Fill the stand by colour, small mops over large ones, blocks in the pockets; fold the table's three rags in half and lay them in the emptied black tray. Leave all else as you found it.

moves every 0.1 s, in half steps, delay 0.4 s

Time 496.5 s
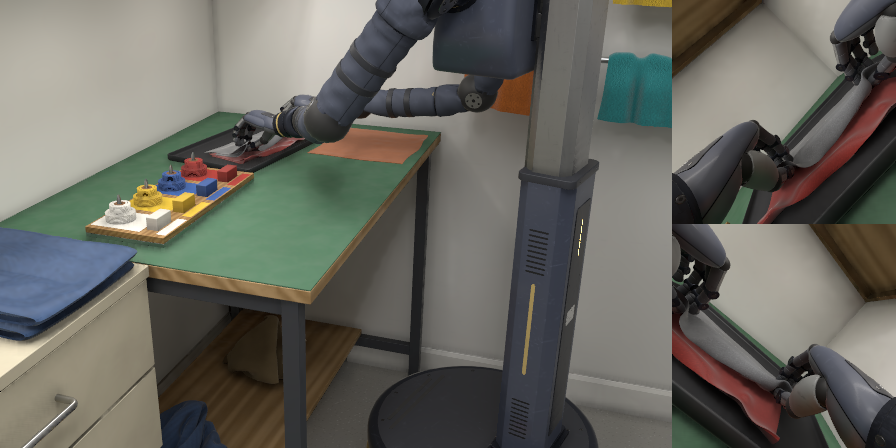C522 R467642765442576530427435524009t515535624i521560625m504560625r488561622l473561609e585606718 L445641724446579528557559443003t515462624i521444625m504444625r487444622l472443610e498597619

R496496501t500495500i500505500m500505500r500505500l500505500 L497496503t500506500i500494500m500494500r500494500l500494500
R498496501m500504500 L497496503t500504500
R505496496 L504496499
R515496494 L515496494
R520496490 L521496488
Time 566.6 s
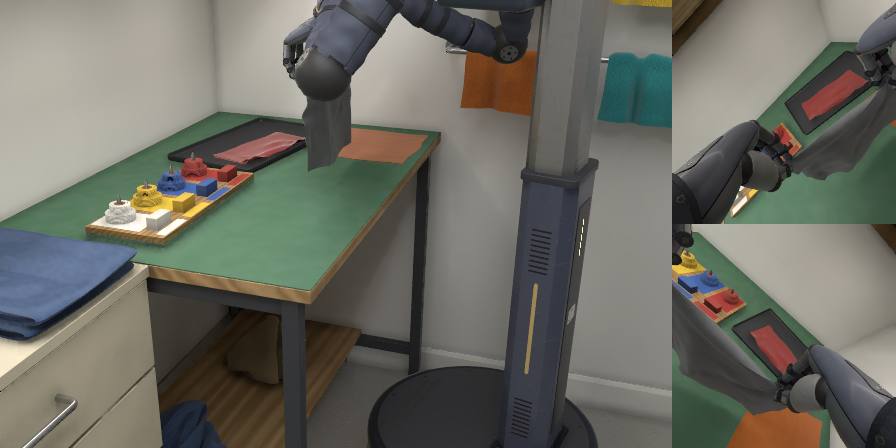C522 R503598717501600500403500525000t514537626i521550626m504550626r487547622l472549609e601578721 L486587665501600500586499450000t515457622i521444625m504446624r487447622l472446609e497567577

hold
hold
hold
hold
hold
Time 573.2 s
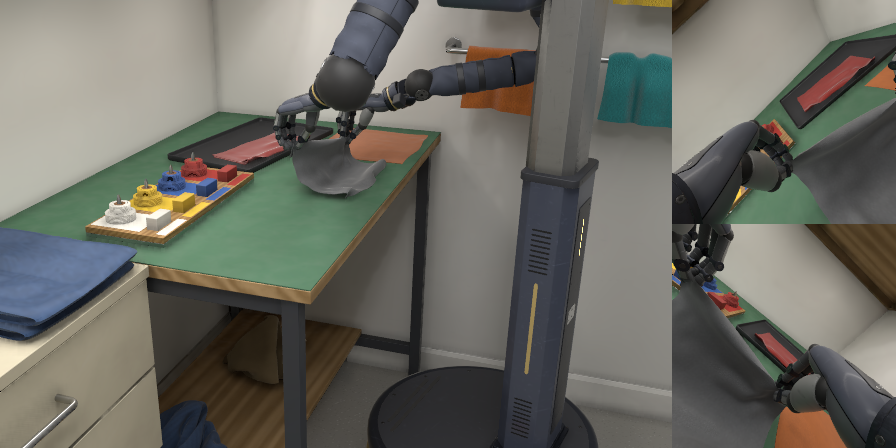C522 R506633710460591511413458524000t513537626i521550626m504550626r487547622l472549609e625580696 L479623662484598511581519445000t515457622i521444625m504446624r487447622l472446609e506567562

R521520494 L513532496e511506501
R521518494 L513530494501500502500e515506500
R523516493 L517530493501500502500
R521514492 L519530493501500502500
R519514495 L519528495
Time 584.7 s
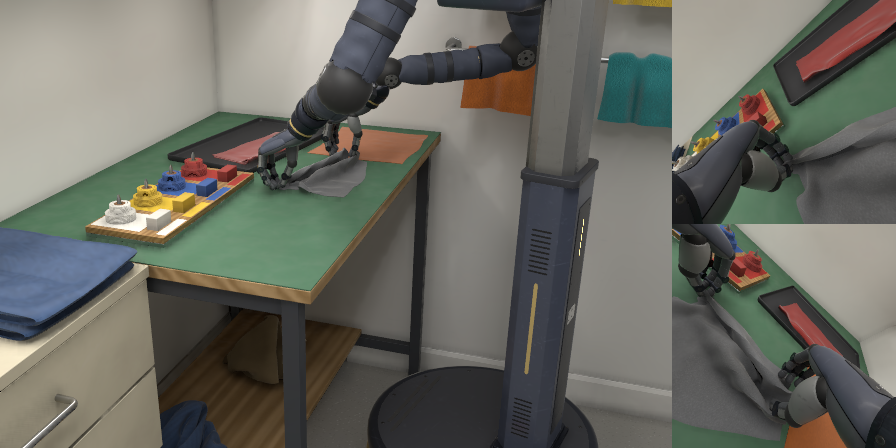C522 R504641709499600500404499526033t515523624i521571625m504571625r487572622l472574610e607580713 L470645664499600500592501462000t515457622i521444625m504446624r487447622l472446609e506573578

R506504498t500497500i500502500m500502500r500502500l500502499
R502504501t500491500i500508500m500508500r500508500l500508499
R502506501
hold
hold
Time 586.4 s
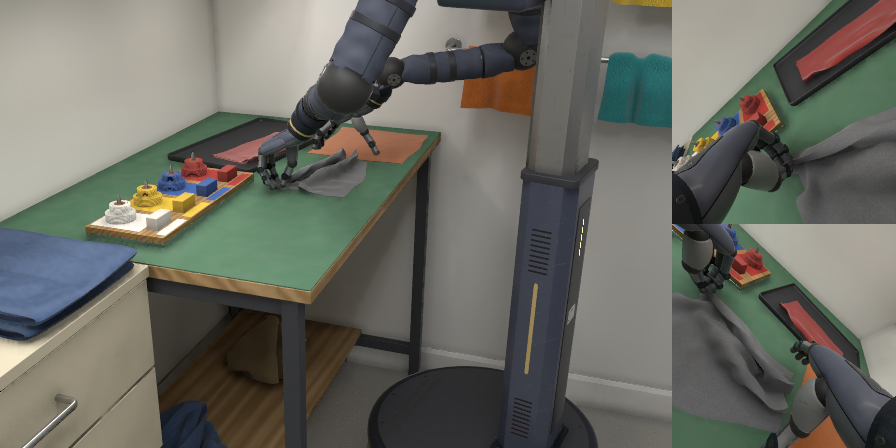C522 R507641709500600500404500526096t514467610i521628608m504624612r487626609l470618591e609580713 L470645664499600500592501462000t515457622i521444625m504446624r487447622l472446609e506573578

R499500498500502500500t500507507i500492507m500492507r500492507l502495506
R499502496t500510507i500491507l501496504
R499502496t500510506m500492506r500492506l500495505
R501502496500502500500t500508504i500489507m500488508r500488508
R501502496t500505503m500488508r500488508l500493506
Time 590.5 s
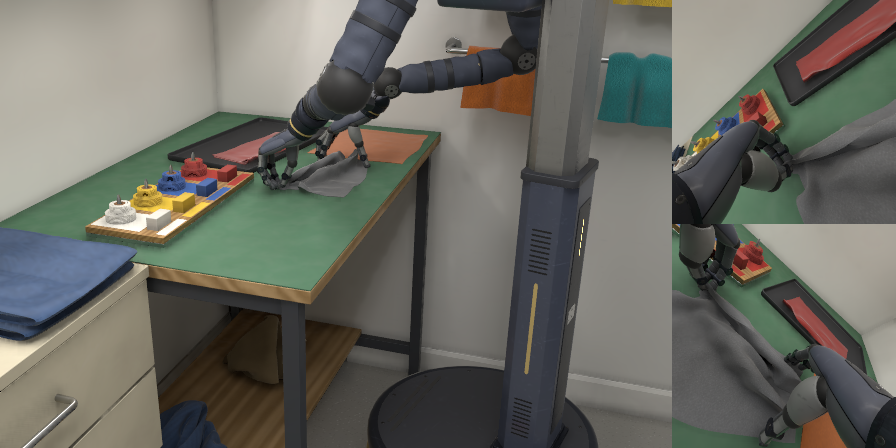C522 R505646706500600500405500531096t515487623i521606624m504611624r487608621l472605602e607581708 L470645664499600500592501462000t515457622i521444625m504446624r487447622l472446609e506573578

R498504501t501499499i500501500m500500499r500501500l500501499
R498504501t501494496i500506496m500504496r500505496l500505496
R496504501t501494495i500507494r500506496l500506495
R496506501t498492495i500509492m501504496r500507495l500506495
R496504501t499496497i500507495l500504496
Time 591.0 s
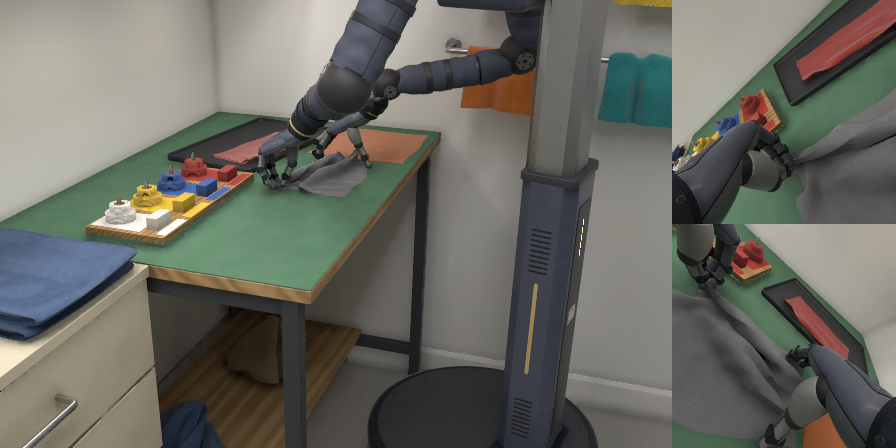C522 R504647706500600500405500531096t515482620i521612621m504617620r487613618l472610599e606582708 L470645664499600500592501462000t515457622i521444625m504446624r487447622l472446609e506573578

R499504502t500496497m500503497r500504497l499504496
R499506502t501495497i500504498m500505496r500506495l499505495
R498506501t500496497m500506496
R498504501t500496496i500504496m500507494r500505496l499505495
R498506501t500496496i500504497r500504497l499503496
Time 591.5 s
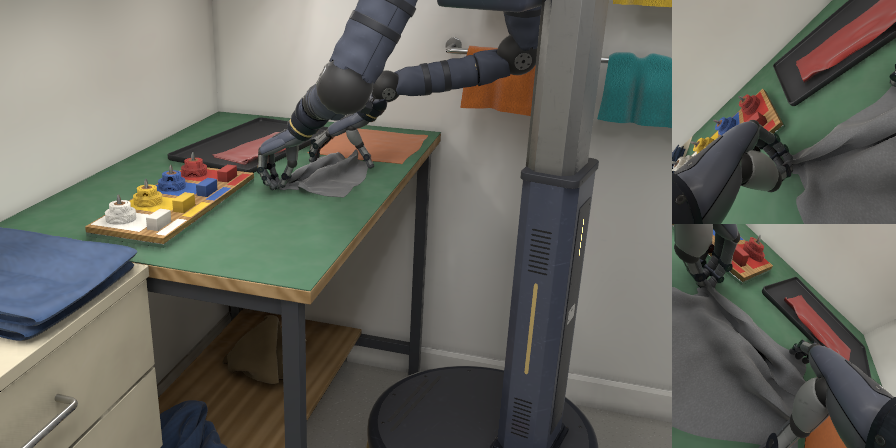C522 R504648706500600500405500531096t514473614i521622613m504622615r487621613l472617592e605582707 L470645664499600500592501462000t515457622i521444625m504446624r487447622l472446609e506573578

R498506501m500502498
R498504501i500501499m500499501
hold
hold
R500496500
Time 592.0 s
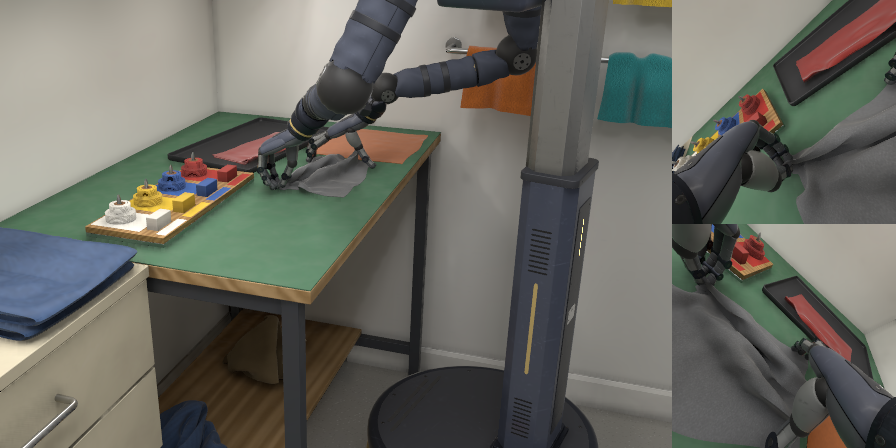C522 R503650707500600500405500531096t515466609i521627609m504630608r487628607l470622587e604582707 L470645664499600500592501462000t515457622i521444625m504446624r487447622l472446609e506573578

R500490500t500501501r501497502l500501499
R498486501t500504503i500498501r501494505l501498502
R498484501t500503503i500496503m500497503r500496503
R497482503t500504504i500495504m500495504r500497503
R495484504t500504503m500495504r500495504l501497503
R495486504i500496503m500495504r500495504
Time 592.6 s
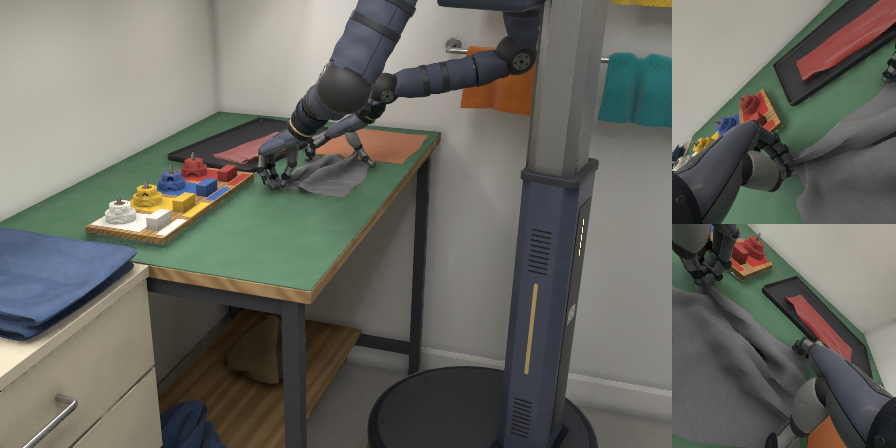C522 R503649707500600500405500531096t515465608i521628608m504629609r487629606l470622587e604582707 L470645664499600500592501462000t515457622i521444625m504446624r487447622l472446609e506573578

R495490504t500506504i500493506m500492506r500494504l501497503
R495494505t500508505i500496503m500496503r500495504l500497503
R497496505t500509506i500493505m500493506r500495503l500493506
Rt500507504m500496503r500495503l500496504
R501500502t500505503i500496503m500495503r500494503l500495504
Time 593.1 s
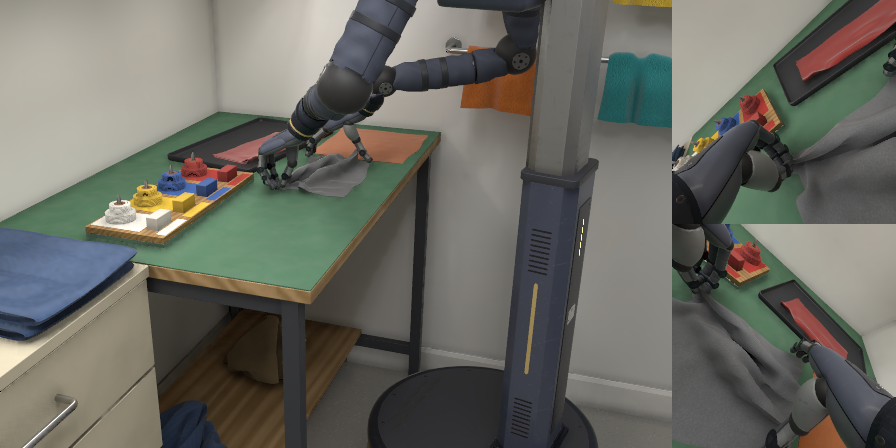C522 R502645707500600500405500531096t515471613i521623613m504623614r488621613l472618592e604581708 L470645664499600500592501462000t515457622i521444625m504446624r487447622l472446609e506573578

R502504499t500504502i500495503m500494503r500495503l500496503
R502506499t500499500i500495503l500496503
R502508499t501502501
R500508500t500505502m500500499
R500508500t500501500m499500500
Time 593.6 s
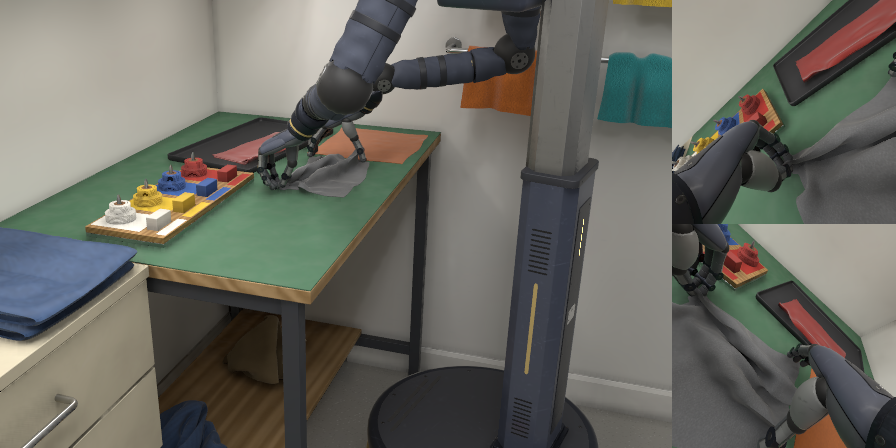C522 R501644708500600500405500531096t515482620i521614619m504615621r488613618l472611597e603581709 L470645664499600500592501462000t515457622i521444625m504446624r487447622l472446609e506573578

R500508500t500500499m500500501l500501499
R500506500t500499499
R500506500t500497499i500502499m500502499r500502499l500503498
R500506500500502500500l500503498
R498506501t500496498i500504498m500505497r500504497l500504497 L496500501501498502500
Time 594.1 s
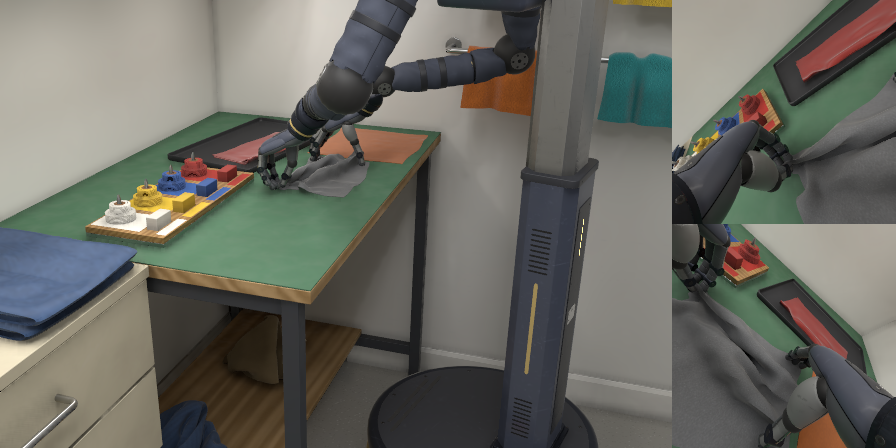C522 R502646708500600500405500531096t515486622i521609622m504610623r488610620l472607600e603581709 L470645664499600500592501462000t515457622i521444625m504446624r487447622l472446609e506573578

R496506501t500497498m500505497r500503498l500503498 L494500502
R494506502t500496498i500503498m500507497r500504498l500504497 L494502502501500502500
R494504502t500496498i500503498m500506497r500503498 L492500502501500504500
R494504502i500504497m501506496r500504497l500504497 L492500502
R494504502t498496497i500504497 L492500502503498503500
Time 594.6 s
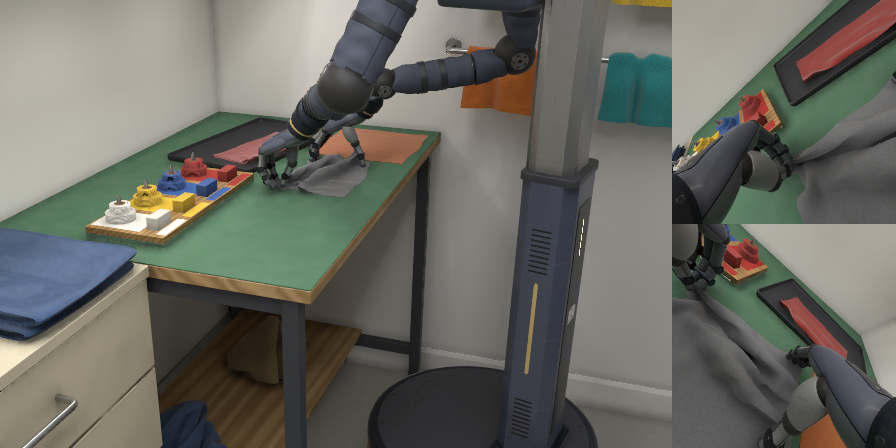C522 R501647708499600500405499532096t515482620i521612621m504611622r488612619l472609599e603582708 L470645664498600500593502462000t515457622i521444625m504446624r487447622l472446609e506573578

R494504502t499495496i500506495m500503498r500504497l500504496 L490500503
R496504501t500494495i500504497m499501500r500503498 L492500502501498504500
R496504501t501493494i500504498m499502499r500504497l499504496 L490498503501498504500
R496504501t501497497i500502499r500503498 L490500503501498504500
R495506504t501499499i500503498m500504497r500504497 L490500503501498504500
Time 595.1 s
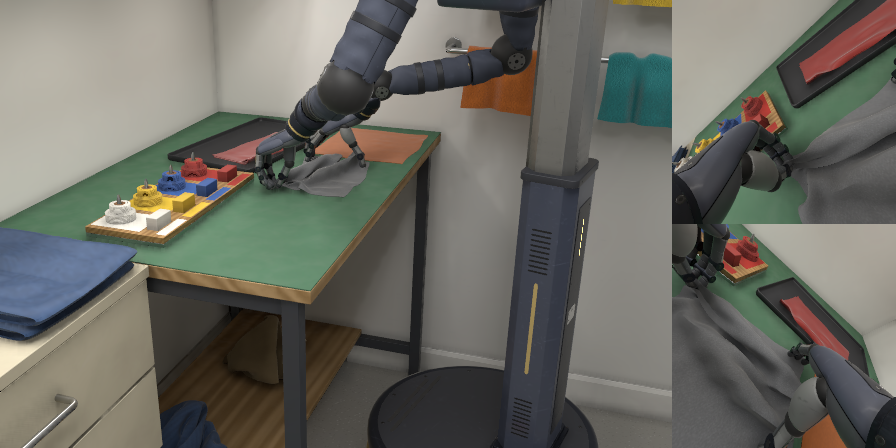C522 R500648709500600500405500532096t514477617i521617617m505620616r488618615l472614595e601582708 L468645665496600501593504463000t515457622i521444625m504446624r487447622l472446609e506573579

R495506504t501500501i500502498m500504497l499504496 L492500502501500504500
R494506502t500497498i500504496m500506495r500504497l499504496 L492500502501500504500
R494504502i500503497l499504496 L492500502
R494504502t500496496i500504496m501506495r500504496l498506493 L494500502501498502500
R494504502m500502498l499504495 L496500501
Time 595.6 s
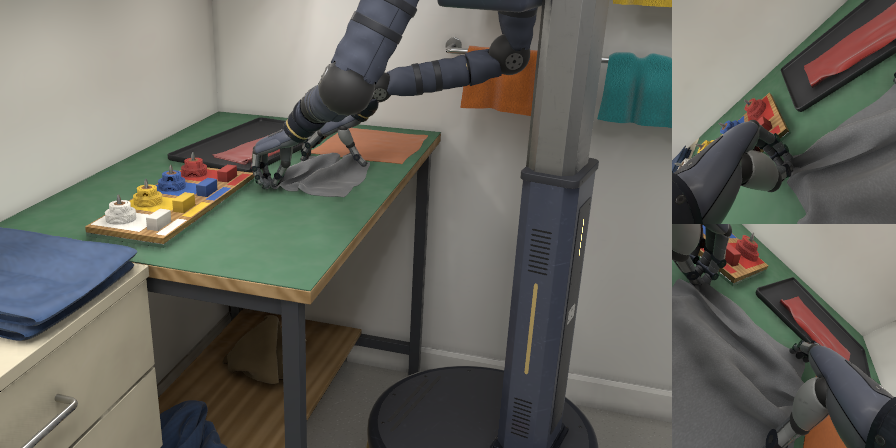C522 R499649709499600500405499532096t515469611i521623613m504623614r488623611l472616593e600582708 L465645665493600502593508465000t515457622i521444625m504446624r487447622l472446609e507573580

R494504502m500499500r500502498l499504496 L498500501501500502500
L496500501
R498502501t500501500m500499501 L498500499501500502500
Rt500501501
L500500500
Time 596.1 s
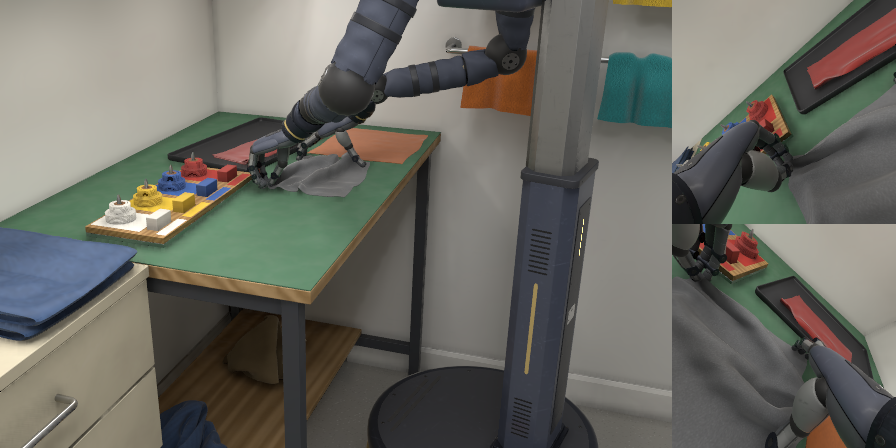C522 R497650710500600500405500532096t515465607i521628608m504631608r487629606l471621588e598582708 L464645666490599503593510465000t515457622i521444625m504446624r487447622l472446609e507573580

Rt500502501r500495504l501496504
Rt500505504i500498502m500499501r500495505l501496505
Rt500506505i500497502m500498501
R500500500501500502500t500506505
R502500499501498504500i500498501m500498501
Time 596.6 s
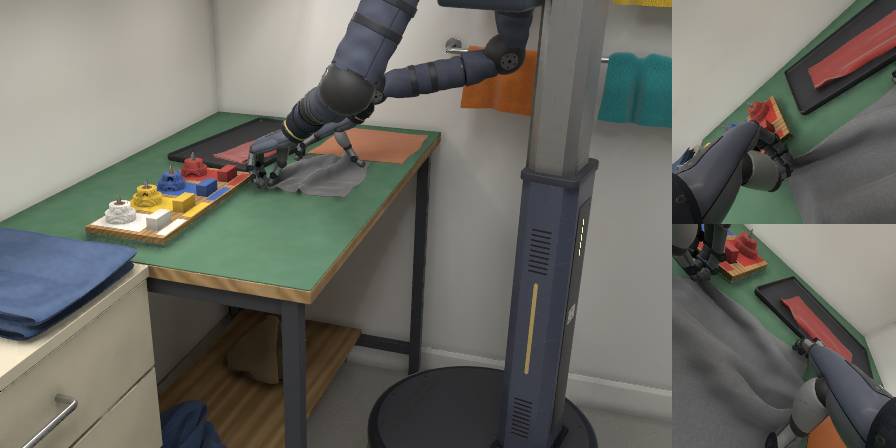C522 R497650710499600500405499532096t515464607i521629608m504629609r487629605l470624585e598582708 L463645666489599504593512465000t515457622i521444625m504446624r487447622l472446609e507574580

R502498499502500506500t501504503r500499501
R500496500505500509500t501503502r500498501l501499501
R500496500505500511500t501498498i500503498m500502499r500505495l499504495
R500494500503500512500l499504495
R500494500503500512500
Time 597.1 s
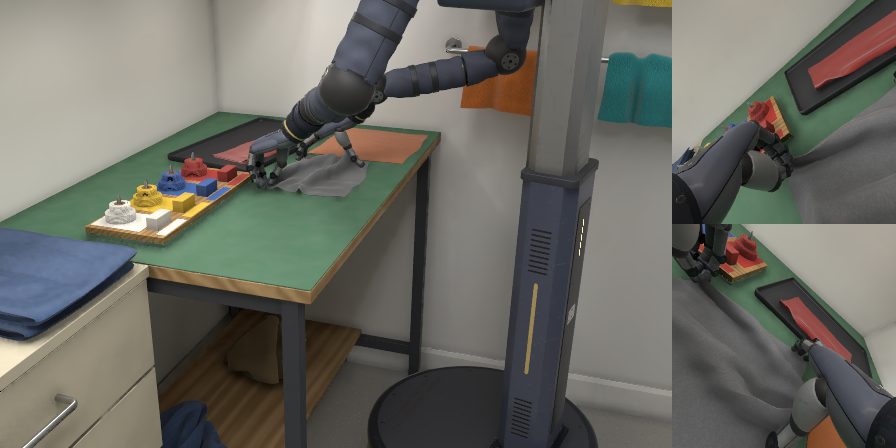C522 R497650710498600500405498531096t514466608i521626610m504628610r487625610l471620589e598582708 L463645666489599504593512465000t515457622i521444625m504446624r487447622l472446609e507574580

R501494502503500512500t501499499
R504494499503500510500l499503497
R508496498
R510498497
R512500499501500502500t500500501
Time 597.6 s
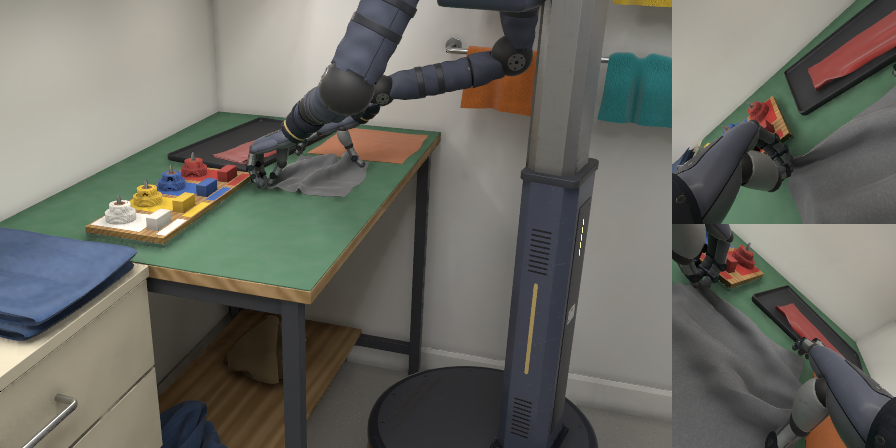C522 R496648710490599503406490531096t515465607i521628608m504629609r487629606l470622588e602582706 L463645666489599504593512465000t515457622i521444625m504446624r487447622l472446609e507574580

R516502498
R517500495
R517502495t499500500
R518502497
R518502497t499501500
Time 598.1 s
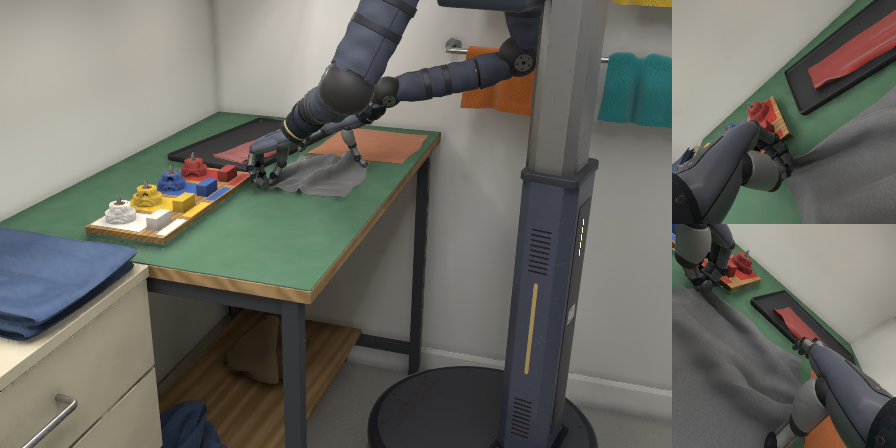C522 R498647709486599505406485531096t516464607i521628608m504629609r487629605l470624585e606582704 L463645666489599504593512465000t515457622i521444625m504446624r487447622l472446609e507574580

R517502495e516498504
R517500495
R517500495
R517502495
R517502495
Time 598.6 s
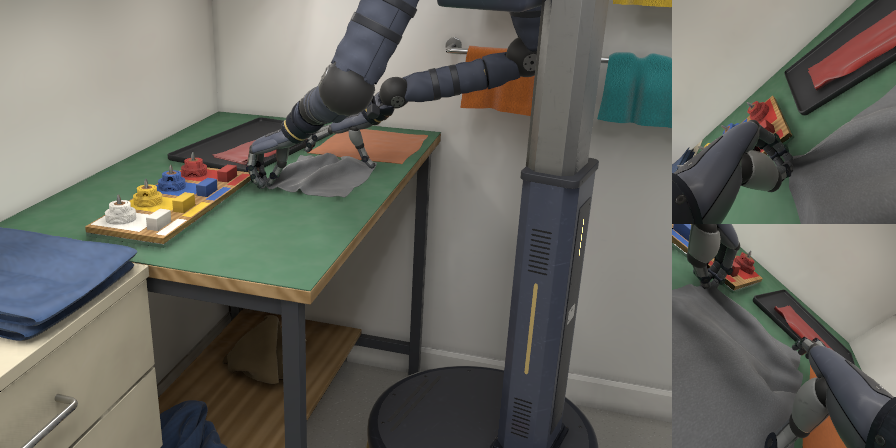C522 R503647708486599505406485531096t515465607i521628608m504629609r487629605l470624584e610582704 L463645666489599504593512465000t515457622i521444625m504446624r487447622l472446609e507574580

R515500496
R513500496t500499500
R512502497
R508502498t501499500
hold
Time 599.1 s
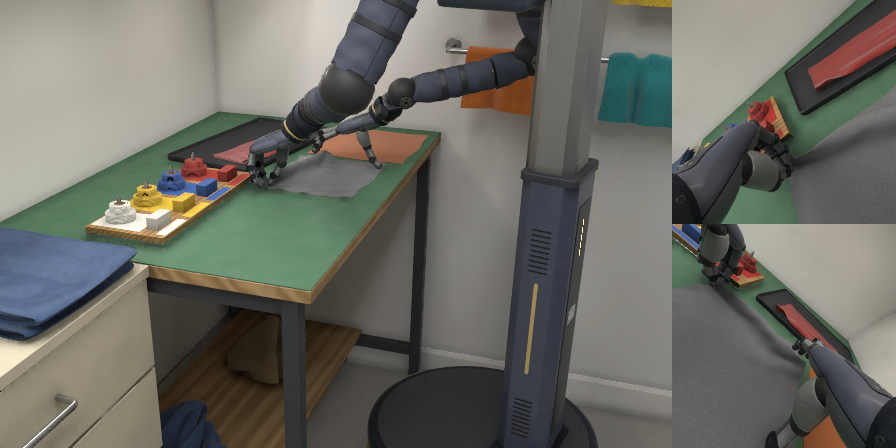C522 R507647707486599505406485531096t515465607i521628608m504629609r487629605l470624584e614581704 L463645666489599504593512465000t515457622i521444625m504446624r487447622l472446609e507574580

hold
hold
R502500499
R506500498501500502500
R508500498501500504500
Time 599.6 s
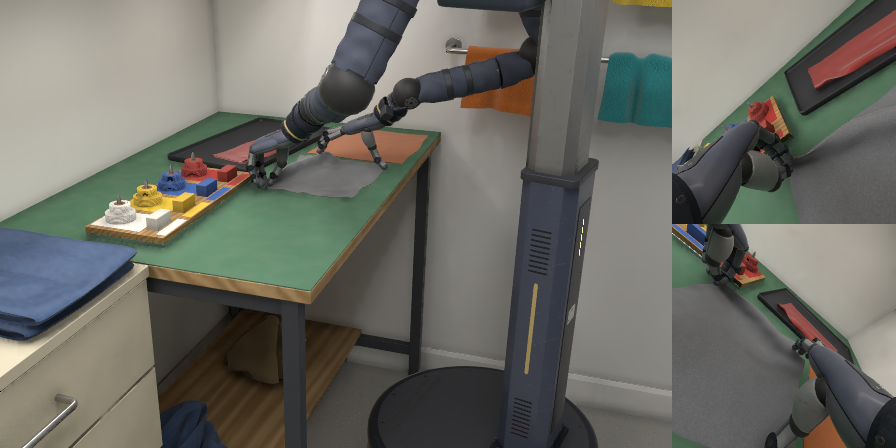C522 R510647706486599505406485531096t515465608i521628608m504629609r487629605l470624584e617581703 L463645666489599504593512465000t515457622i521444625m504446624r487447622l472446609e507574580

R508498498
R512500497501500504500t500500499
R512500499
R512498497501500504500
R510498497
R509498495
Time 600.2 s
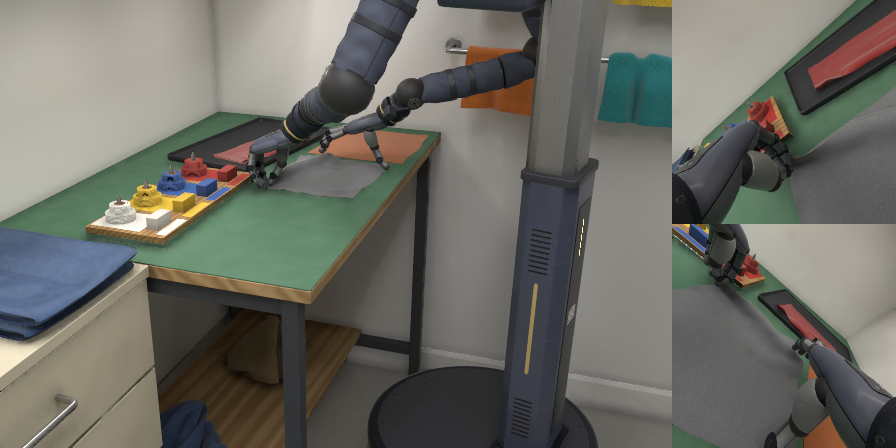C522 R512647706484599505406483531096t516464607i521628608m504629609r487629605l470624584e619581702 L463645666489599504593512465000t515457622i521444625m504446624r487447622l472446609e507574580

R508498498
R508500498
hold
R502500499
hold
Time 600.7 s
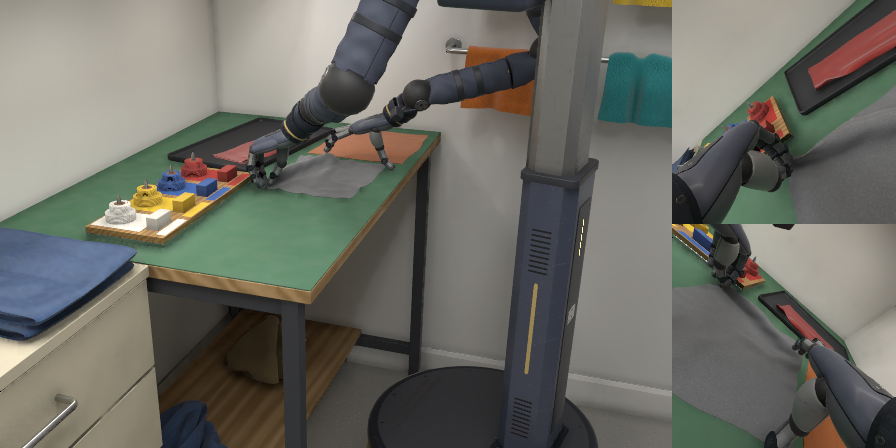C522 R514647705482598505407481531096t516465607i521628608m504629609r487629605l470624584e622580701 L463645666489599504593512465000t515457622i521444625m504446624r487447622l472446609e507574580

hold
R500496500 Lt501493497m500501500
R500490500499500498500 Lt501500500i500501500m500498501r500496500l500496500
R500486500 Lt500507501i500497500m500495501r500493500l500493500
R496484501499500498500 Lt500510502i500495501m500493502r500492500l500492500
R496484501 Lt500512502i500493501m500493501r500493500l500493500
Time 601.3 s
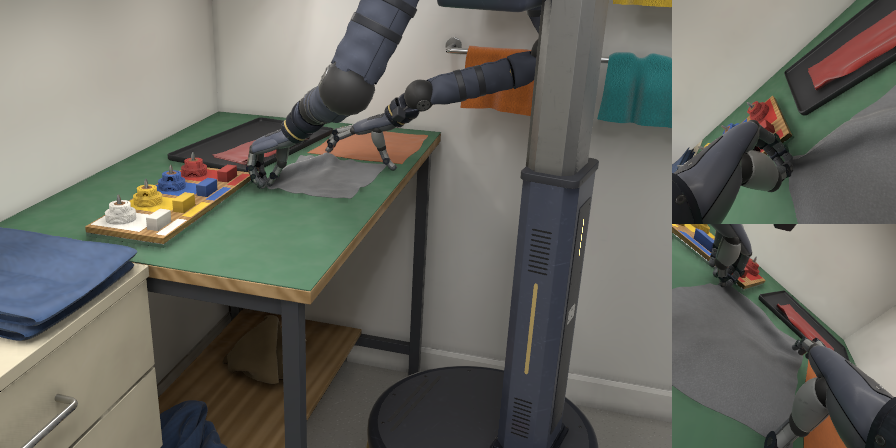C522 R515647705482598506407482531096t516465607i521628608m504629609r487629605l470624584e623580700 L463645666489599504593512465000t515457622i521444625m504446624r487447622l472446609e507574580

R494482502499500498500 L500498500t500507501r500495500l500495500
R490484503498500494500 L500490500t500505500i500496500m500496500r500496500l500495500
R485486506498500494500 L502482499r500497500
R480488510498500494500 L506476498t500504500i500496500m500496500r500495500l500496500
R478494510498500492500 L512474497499500498500
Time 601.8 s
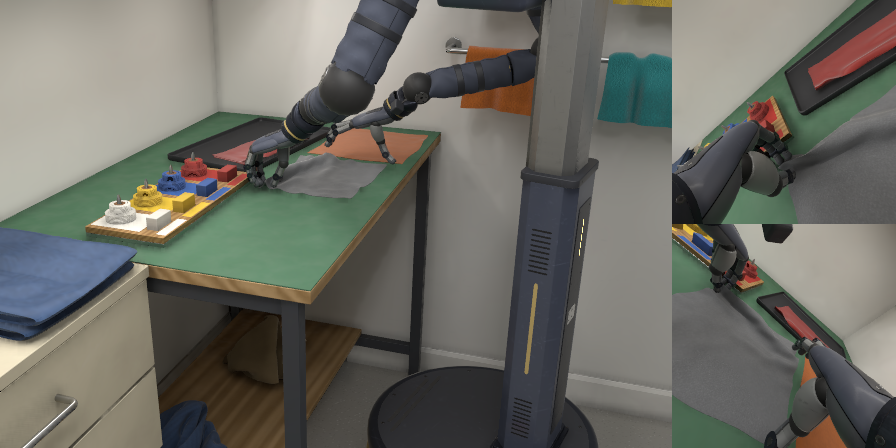C522 R514642705484599505406483531096t516465607i521628608m504629609r487629605l470624584e623580702 L463645666489599504593512465017t515469624i521437626m504437625r487437622l472435609e507574580

R478496510498500492500 L520474496498500494500t500506500i500494500m500494500r500494500l500494500
R477496508498500492500 L526476495498500494500t500504500i500497500m500497500r500497500l500497500
R479496508498500492500 L531484493498498494500t500506500i500495500m500495500r500495500l501495500
R479496508496500495500 L537492492498496492500t500503500i500497500r500497500e504500491
R481496507497500497500 L539496491498496492500t500504500i500496500m500496500r500496500l500496500
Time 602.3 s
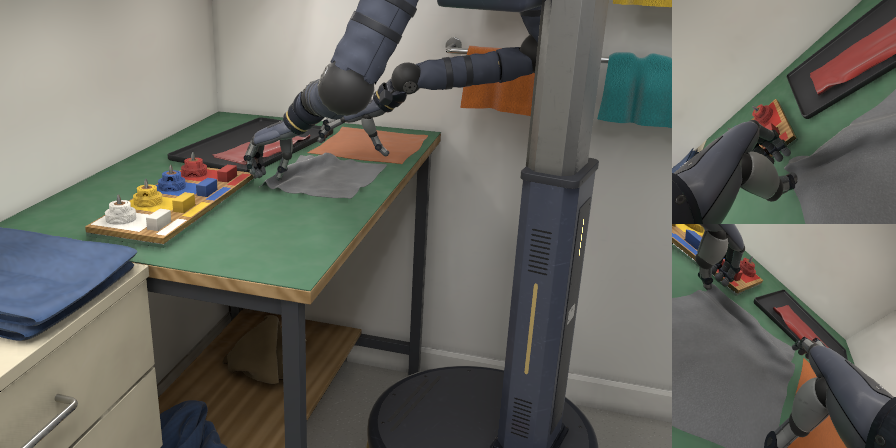C522 R510640707490599504406490531096t516465607i521628608m504629609r487629605l470624584e618580706 L465639666490599503593510465026t515473624i521432626m504433625r487432622l472430609e507573578

R483498507499500496500 L539498491496498493500t500503500i500497500m500497500l500497500
R485498506498500494500 L537504490496498495500t500503500
R487498506 L531506493499498496500
R489498505499500496500 L526510495499498496500l500499500
R491500505 L520510496
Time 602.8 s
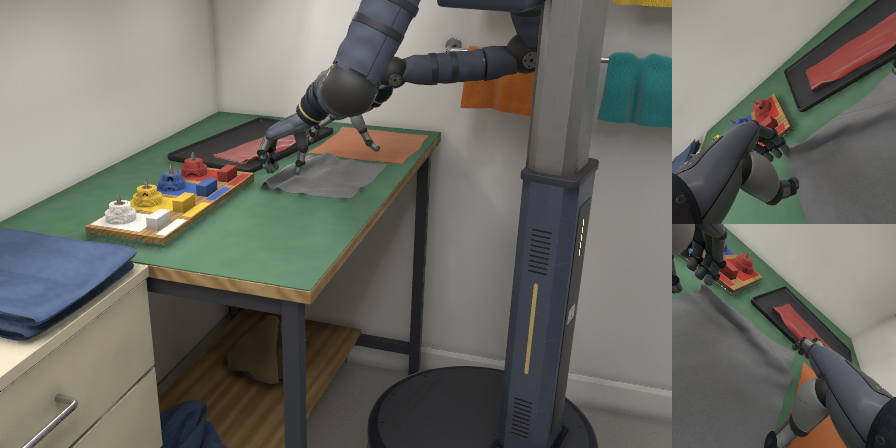C522 R504639709496600501405496531096t516465607i521628608m504629609r487629605l470624584e609581709 L476636663497600501595503467040t515480624i521425626m504425625r487425622l472423609e509573575

R491498505499500498500 L516510498499500498500
R493498504499500498500 L512508499
hold
L500502500
hold
